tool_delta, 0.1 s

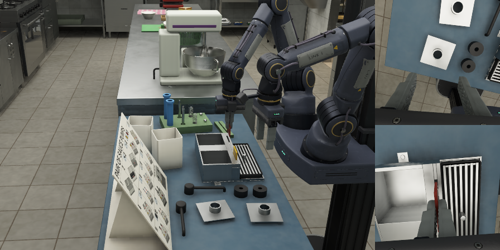R 174 686 1563, 0 100 1, 100 0 9, 3. L 236 549 1143, 0 100 0, -26 0 97, 58. Base. Camera 820, 1 40 92, 100 -1 0

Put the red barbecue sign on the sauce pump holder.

R496499509501499501498 L500500500 B500500500
